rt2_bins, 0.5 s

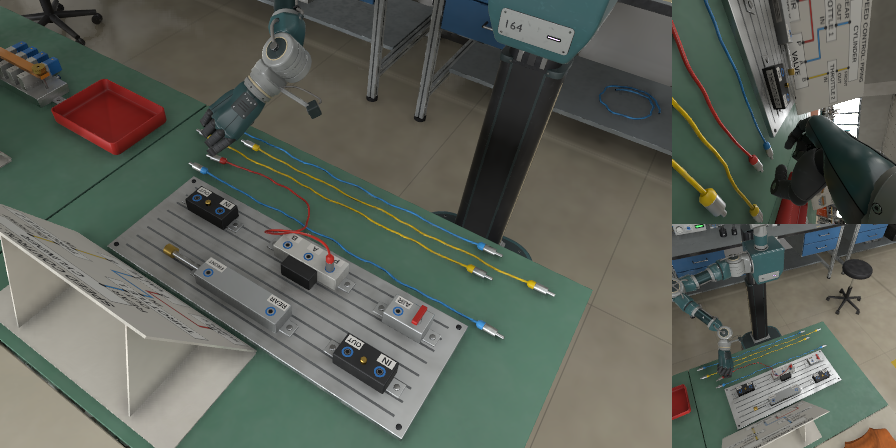R 502 -429 58, 13 -60 -79, 98 19 2, 14, tips 17 26 107, 17 67 108, 7 44 74, -10 40 66, -22 39 59. Base. Camera 1082 217 782, -56 -35 -75, -56 83 3

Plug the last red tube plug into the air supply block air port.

0 126 118 113 130 129 125 217 128 128 128 128 128 128 128 128 128 128 128 128 128 128 128 128 128 128
